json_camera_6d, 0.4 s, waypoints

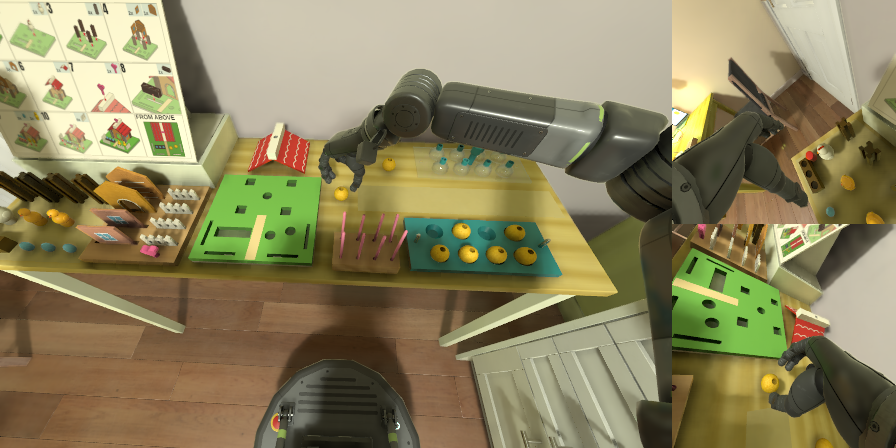R 13 -94 528, 0 57 82, -85 -43 30, 43, tips 15 18 124, 23 76 126, 6 76 126, -10 41 66, -21 39 59. L -711 -61 384, 0 57 82, 99 9 -6, 96, tips 15 12 123, 21 -106 124, 4 -106 125, -13 -107 122, -28 -104 102. Base. Camera 1237, 0 -57 -82
{"right": {"position": [0.013, -0.094, 0.528], "rotation": [-0.521, 0.700, -0.488, -0.853, -0.427, 0.298], "gripper": 0.043, "thumb": [0.015, 0.018, 0.124], "index": [0.023, 0.076, 0.126], "middle": [0.006, 0.076, 0.126], "ring": [-0.010, 0.041, 0.066], "little": [-0.021, 0.039, 0.059]}, "left": {"position": [-0.711, -0.061, 0.384], "rotation": [0.106, -0.819, 0.564, 0.994, 0.086, -0.062], "gripper": 0.096, "thumb": [0.015, 0.012, 0.123], "index": [0.021, -0.106, 0.124], "middle": [0.004, -0.106, 0.125], "ring": [-0.013, -0.107, 0.122], "little": [-0.028, -0.104, 0.102]}, "base": [0.000, 0.000, 0.000]}

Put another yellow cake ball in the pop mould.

{"right": {"position": [0.012, -0.080, 0.549], "rotation": [-0.522, 0.700, -0.488, -0.853, -0.428, 0.299], "gripper": 0.043, "thumb": [0.015, 0.018, 0.124], "index": [0.023, 0.076, 0.126], "middle": [0.006, 0.076, 0.126], "ring": [-0.010, 0.041, 0.065], "little": [-0.021, 0.039, 0.059]}, "left": {"position": [-0.711, -0.061, 0.384], "rotation": [0.106, -0.819, 0.564, 0.994, 0.086, -0.062], "gripper": 0.096, "thumb": [0.015, 0.012, 0.123], "index": [0.021, -0.106, 0.124], "middle": [0.004, -0.106, 0.125], "ring": [-0.013, -0.107, 0.122], "little": [-0.028, -0.104, 0.102]}, "base": [0.000, 0.000, 0.000]}
